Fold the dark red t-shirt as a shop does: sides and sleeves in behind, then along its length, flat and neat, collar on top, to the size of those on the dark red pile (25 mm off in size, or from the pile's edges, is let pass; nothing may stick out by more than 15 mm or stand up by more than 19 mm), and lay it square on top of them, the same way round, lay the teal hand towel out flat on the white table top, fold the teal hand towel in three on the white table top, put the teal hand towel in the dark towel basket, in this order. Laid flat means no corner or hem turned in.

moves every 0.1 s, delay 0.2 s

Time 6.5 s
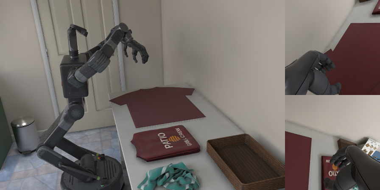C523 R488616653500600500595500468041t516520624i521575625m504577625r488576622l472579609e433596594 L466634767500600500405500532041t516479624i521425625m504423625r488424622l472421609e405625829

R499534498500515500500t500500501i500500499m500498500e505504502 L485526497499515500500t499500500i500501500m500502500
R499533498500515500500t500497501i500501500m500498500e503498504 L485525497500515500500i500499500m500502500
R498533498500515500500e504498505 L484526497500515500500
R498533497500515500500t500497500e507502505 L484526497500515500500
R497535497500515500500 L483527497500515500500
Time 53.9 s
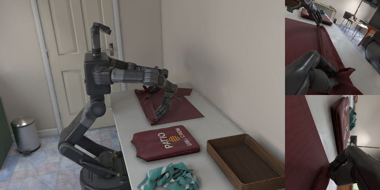C523 R513713651431571487519500402000t514541624i519553626m505546623r488547622l473549610e502635630 L498708764416553484481500598002t515465625i521448626m503448626r487452622l472451610e462671810

R502500499 L508499500500500501500
R502500499 L508499500500500501500
R501499499 L507499499500500501500
R500499499500501500500 L504499499500501501500
R500499499 L502499500
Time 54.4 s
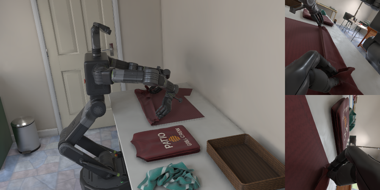C523 R515714651430571487519500402000t514541624i519553626m505546623r488547622l473549610e502635631 L503708764415551484481500598002t515465625i521448626m503448626r487452622l472451610e467669804

R500499500 L501499500500500500500
hold
hold
hold
hold
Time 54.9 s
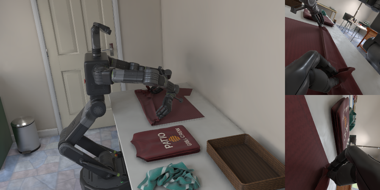C523 R515714650430571487518500402000t514541624i519553626m505546623r488547622l473549610e502636631 L504708764415550484482500598002t515465625i521448626m503448626r487452622l472451610e469669802

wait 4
Rm500497498 Lt504466485
Rt504518491i501489495m499504500r499507501l498506501 Lt503478491i499510496m501501498r499493501l498493501
Rt502494500i502511501m499520504r499520502l497519502 Lt501503499i500486502m501483501r499479502l497477503
Rt501475501i501526500m500529503r499530501l499532500 Lt500524500i500469500m501471500r498466501l500466501
Rt501469501i501527499m499532502r500528500l501524500 Lt500532500r501471499
Rr501516498l502514499 Lt500526500m501486499
Rt500489500m499509500r501507498l502507498 Lt500510499i500491498m500491499r502493498l503497499
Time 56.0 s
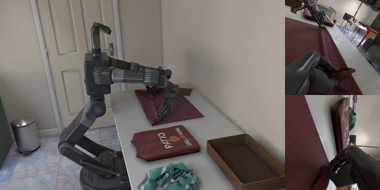C523 R515714650430571487518500402012t515535624i520563627m504563626r486565624l470567612e502636631 L504708764415550484482500598019t515468624i521436628m504433626r486433624l469430613e469669802

Rm500502500 Lm500495500r501497499l502498499
Ll501498499
Rl500502500 Lm500499500l500496499
hold
hold
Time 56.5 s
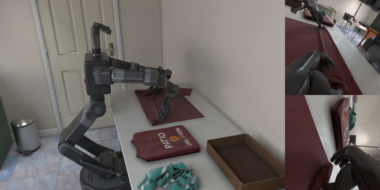C523 R515714650430571487518500402056t515511625i521582625m504582626r487582622l473584609e502636631 L504708764415550484482500598063t515492624i521415625m504415625r488414622l473415610e469669802

hold
Ll499499499
hold
Ll500500499
hold
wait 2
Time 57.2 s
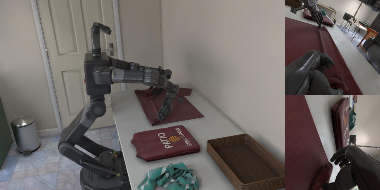C523 R515714650430571487518500402056t515511625i521582625m504582626r487582622l472585609e502636631 L504708764415550484482500598063t515492624i521414625m504415625r488414622l472412609e469669802

Ll500500501
hold
hold
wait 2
R499495500500500499500 L499495501500500498500
R500491500500500497500 L500490501501500496500e499492509
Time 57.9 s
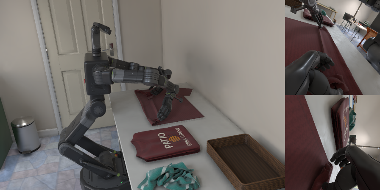C523 R515714650430571487518500402056t515511625i521582625m504582626r487582622l472585609e502636631 L504708764415550484482500598063t515492624i521414625m504415625r488414622l473412610e469669802

R500487500500500495500 L501483502501500493500
R500484500501500493500 L502479503501500490500
R501480500501499492500 L502476505502500488500
R502478500502500491500 L502474506502499487500
R502479501502500491500 L502476507502499486500
